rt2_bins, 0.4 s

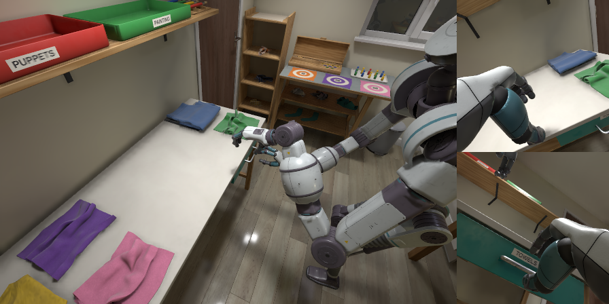R 640 -131 722, 97 2 -25, 25 -2 97, 49, tips 21 23 153, 30 93 155, 6 93 154. L 665 122 994, 26 -18 -95, -97 0 -26, 70, tips 21 -13 153, 30 -103 155, 6 -103 154. Base. Camera 459 843 1649, 28 -68 -68, -91 -42 4

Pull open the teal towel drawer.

0 137 128 127 127 122 128 153 128 129 128 128 126 127 128 128 128 128 128 128 128 128 128 106 128 128 128 128 128 128 128 128 128 128 128 128
